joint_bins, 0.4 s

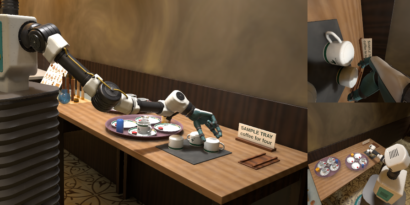R joints 17 46 55 -3 -41 2, 421 -757 867, -21 -68 -70, 96 -29 -1, 88, tips 15 -5 125, 24 98 126, 7 99 126, -10 40 66, -21 39 60. Torso joints 369. Base. Camera -923 -1241 1320, 84 49 -22, 51 -86 5

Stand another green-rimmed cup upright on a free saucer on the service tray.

135 121 110 117 141 131 176 128 137 128 128 119 128 128 118 128 128 128 128 128 128 128 128 128 128 128
